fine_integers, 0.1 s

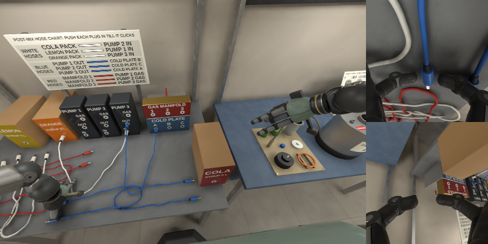R 491 -388 329, 54 38 -75, -57 82 0, 25, tips 0 -22 129, 23 102 130, 0 21 130, -23 101 131. L 373 499 3, 8 32 -94, -100 0 -8, 29, tips 0 25 128, 23 -97 134, 0 -22 130, -23 -93 137. Base. Camera 131 -10 737, 66 -9 -74, -13 -99 0
49117,-38755,32914,-7367,23266,2733,2537,0,-2227,12879,2303,10160,13014,0,2081,13049,-2303,10070,13094,37270,49935,348,-20287,19931,2483,2867,0,2473,12846,2303,-9662,13440,0,-2164,13045,-2303,-9293,13715,0,0,0

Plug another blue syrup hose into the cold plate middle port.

49113,-38761,32911,-7375,23268,2720,2545,0,-2208,12877,2303,10333,12847,0,2047,13115,-2303,10292,12943,37280,49914,358,-20287,19932,2499,2961,0,2553,12858,2303,-10162,13040,0,-2205,13035,-2303,-10092,13115,6,-12,-2
